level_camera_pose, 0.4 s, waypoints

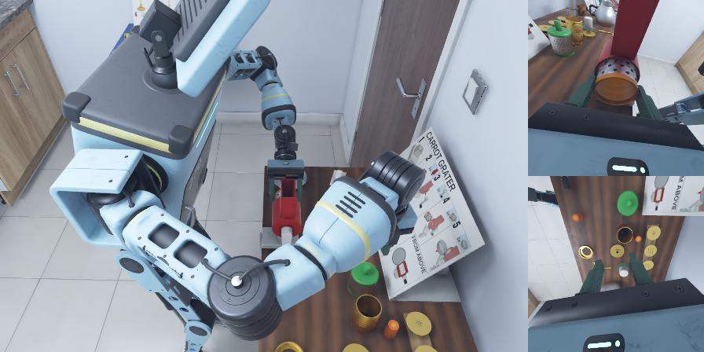R 220 666 458, 1 100 0, 99 -1 17, 45. L 67 869 781, -1 32 -95, -100 1 1, 69. Base. Camera 1798, 0 70 71, 100 0 0
R555666364501600500599499517045 L517717445499532405400501501069 B500500500

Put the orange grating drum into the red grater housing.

R555666365 L517717443499533405400501502059
